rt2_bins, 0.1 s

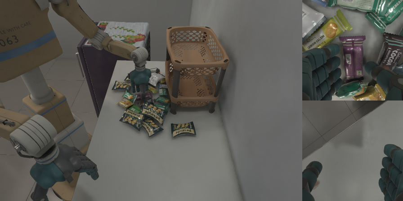R 662 -241 243, 0 0 -100, 0 100 0, 131, tips 0 -81 181, 43 75 184, 14 75 184, -14 75 184, -43 75 184. L 414 417 48, 0 -1 -100, 79 -62 1, 52, tips 0 40 180, 43 -37 183, 14 -37 183, -14 -37 183, -43 -37 183. Camera 1059 -298 892, -45 57 -69, 79 61 -1

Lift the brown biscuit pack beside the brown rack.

0 128 128 128 128 128 128 71 128 130 128 128 125 128 128 125 128 128 125 128 128 125 128 128 128 125 128 128 130 170 128 128 128 128 128 128 128 128 128 128 128 128 128 128 128
